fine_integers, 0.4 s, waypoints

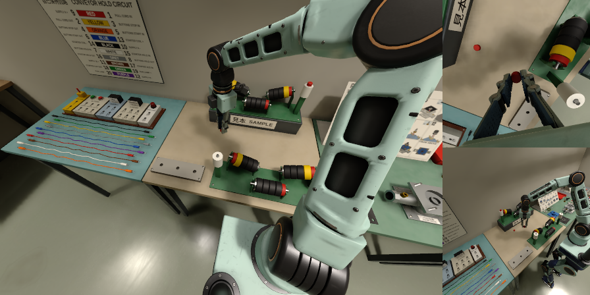R 440 243 189, 1 0 -100, -74 -67 -1, 20. Base. Camera -8 151 657, 58 13 -80, 21 -98 0
43959,24263,18879,-28722,12661,-197,2040,0,0,0

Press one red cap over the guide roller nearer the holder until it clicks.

35042,21824,23106,-28796,12701,-66,0,-7,18,0
